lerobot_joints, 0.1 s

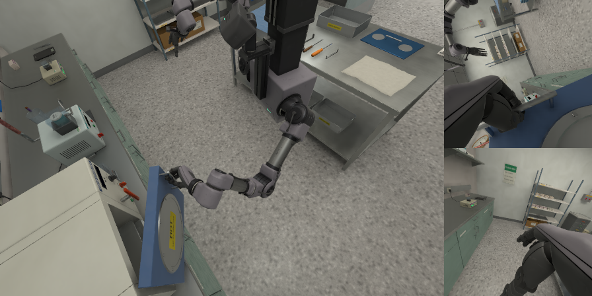R joints 13 146 107 -81 82 -65, 382 -470 1333, 38 -13 -92, -9 -99 10, 96, tips 15 -12 123, 26 105 124, 5 106 125, -16 106 122, -40 102 103. L joints 49 24 99 82 -87 -104, 652 218 1194, 86 -38 -35, 41 91 0, 0, tips 14 -43 123, 21 -51 124, 5 -48 124, -11 -47 122, -29 -50 109. Torso joints 415. Base. Camera 517 642 1925, -13 -53 -84, -90 41 -12
{"right_j1.pos": 13.3, "right_j2.pos": 145.6, "right_j3.pos": 107.2, "right_j4.pos": -81.0, "right_j5.pos": 81.8, "right_j6.pos": -64.6, "right_grip.pos": 100, "right_thumb_x.pos": 15.0, "right_thumb_y.pos": -12.0, "right_thumb_z.pos": 123.1, "right_index_x.pos": 25.9, "right_index_y.pos": 105.4, "right_index_z.pos": 124.4, "right_middle_x.pos": 5.0, "right_middle_y.pos": 106.3, "right_middle_z.pos": 125.3, "right_ring_x.pos": -16.1, "right_ring_y.pos": 106.2, "right_ring_z.pos": 121.7, "right_little_x.pos": -39.7, "right_little_y.pos": 102.0, "right_little_z.pos": 103.2, "left_j1.pos": 49.4, "left_j2.pos": 23.8, "left_j3.pos": 99.3, "left_j4.pos": 82.3, "left_j5.pos": -87.1, "left_j6.pos": -104.0, "left_grip.pos": 0, "left_thumb_x.pos": 14.3, "left_thumb_y.pos": -43.0, "left_thumb_z.pos": 122.5, "left_index_x.pos": 20.7, "left_index_y.pos": -50.6, "left_index_z.pos": 124.3, "left_middle_x.pos": 5.0, "left_middle_y.pos": -48.3, "left_middle_z.pos": 123.5, "left_ring_x.pos": -10.7, "left_ring_y.pos": -46.7, "left_ring_z.pos": 121.8, "left_little_x.pos": -28.6, "left_little_y.pos": -49.7, "left_little_z.pos": 109.5, "t1.pos": 415.3, "forward.pos": 0.0, "left.pos": 0.0, "turn_left.pos": 0.0}

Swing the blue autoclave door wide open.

{"right_j1.pos": 13.3, "right_j2.pos": 145.7, "right_j3.pos": 107.3, "right_j4.pos": -81.0, "right_j5.pos": 81.8, "right_j6.pos": -64.5, "right_grip.pos": 100, "right_thumb_x.pos": 15.0, "right_thumb_y.pos": -12.0, "right_thumb_z.pos": 123.1, "right_index_x.pos": 25.9, "right_index_y.pos": 105.4, "right_index_z.pos": 124.4, "right_middle_x.pos": 5.0, "right_middle_y.pos": 106.3, "right_middle_z.pos": 125.3, "right_ring_x.pos": -16.1, "right_ring_y.pos": 106.2, "right_ring_z.pos": 121.8, "right_little_x.pos": -39.7, "right_little_y.pos": 102.0, "right_little_z.pos": 103.2, "left_j1.pos": 46.8, "left_j2.pos": 34.5, "left_j3.pos": 100.6, "left_j4.pos": 100.6, "left_j5.pos": -88.0, "left_j6.pos": -107.2, "left_grip.pos": 0, "left_thumb_x.pos": 18.8, "left_thumb_y.pos": -68.0, "left_thumb_z.pos": 110.0, "left_index_x.pos": 19.9, "left_index_y.pos": -38.1, "left_index_z.pos": 118.6, "left_middle_x.pos": 5.0, "left_middle_y.pos": -43.6, "left_middle_z.pos": 121.2, "left_ring_x.pos": -10.8, "left_ring_y.pos": -46.6, "left_ring_z.pos": 121.8, "left_little_x.pos": -28.7, "left_little_y.pos": -47.2, "left_little_z.pos": 108.8, "t1.pos": 415.4, "forward.pos": 0.0, "left.pos": 0.1, "turn_left.pos": 0.0}
